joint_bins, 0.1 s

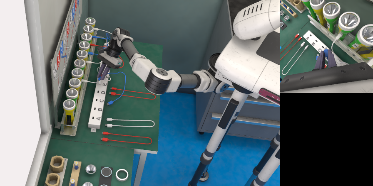R joints -66 110 95 106 101 98 59, 730 230 926, 7 57 -82, 99 -12 0, 11. Torso joints 561. Base. Camera 23 1297 2285, 28 -60 -75, -84 -53 12

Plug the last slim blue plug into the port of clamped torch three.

121 127 128 126 131 120 141 0 128 128 128 128
